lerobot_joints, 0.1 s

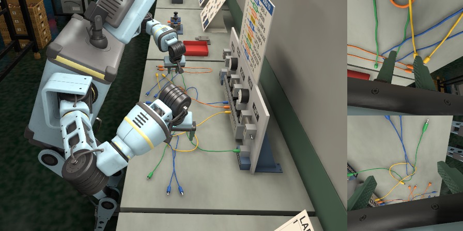R joints 109 75 -58 113 115 -101 -45, 406 -342 239, 0 34 -94, -100 1 0, 110. L joints 122 64 -105 121 76 -108 155, 404 400 82, -9 49 -87, -99 -16 1, 32. Torso joints 417. Base. Camera 393 -1113 912, 1 80 -60, 100 0 2
{"right_j1.pos": 108.9, "right_j2.pos": 74.8, "right_j3.pos": -57.5, "right_j4.pos": 112.8, "right_j5.pos": 114.5, "right_j6.pos": -101.4, "right_j7.pos": -45.2, "right_grip.pos": 100, "left_j1.pos": 122.2, "left_j2.pos": 63.6, "left_j3.pos": -104.8, "left_j4.pos": 121.4, "left_j5.pos": 76.2, "left_j6.pos": -108.4, "left_j7.pos": 155.3, "left_grip.pos": 29, "t1.pos": 417.0, "forward.pos": 0.0, "left.pos": 0.0, "turn_left.pos": 0.0}

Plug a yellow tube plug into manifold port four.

{"right_j1.pos": 109.3, "right_j2.pos": 74.7, "right_j3.pos": -57.4, "right_j4.pos": 112.8, "right_j5.pos": 114.6, "right_j6.pos": -101.7, "right_j7.pos": -45.0, "right_grip.pos": 100, "left_j1.pos": 121.7, "left_j2.pos": 71.2, "left_j3.pos": -105.9, "left_j4.pos": 120.4, "left_j5.pos": 77.4, "left_j6.pos": -108.6, "left_j7.pos": 160.8, "left_grip.pos": 29, "t1.pos": 415.3, "forward.pos": 0.0, "left.pos": 0.0, "turn_left.pos": 0.0}
